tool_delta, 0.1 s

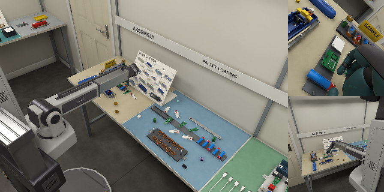R -170 1200 1573, 0 100 0, -65 0 76, 12, tips 17 26 104, 18 69 105, 6 36 87, -8 31 79, -18 32 70. Base. Camera 2065, -1 65 76, 100 1 0

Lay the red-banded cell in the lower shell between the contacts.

R512507523500500497499t500499500i500500500m500500500r499500499l500500500 B500500500
